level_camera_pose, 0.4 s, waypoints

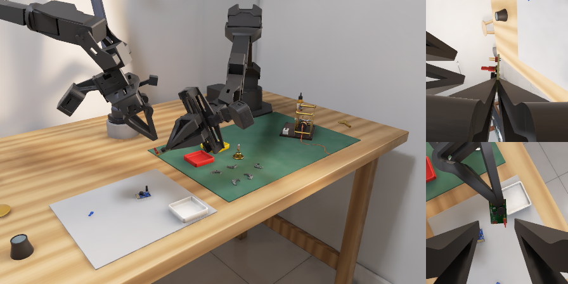R -118 253 626, 39 92 12, 28 0 -96, 32. L -77 286 635, -61 32 -72, 37 92 9, 0. Camera 420, 0 40 92, 100 -1 0
R471563406539592512528500404032 L481572409439532428537592509000

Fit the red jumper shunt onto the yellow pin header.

R474571409542590513530500405030 L481572409439532428538592509000
